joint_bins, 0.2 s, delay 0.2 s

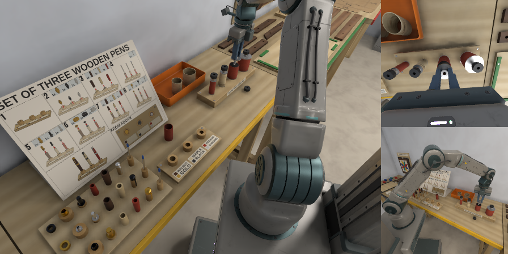R joints 84 41 14 76 -10 64 -42, 214 -586 997, 0 0 -100, -44 -90 0, 17. Torso joints 524. Base. Camera 217 312 1495, 12 -67 -73, -97 -23 5

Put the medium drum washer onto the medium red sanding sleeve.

128 128 128 129 128 126 128 0 128 128 128 128
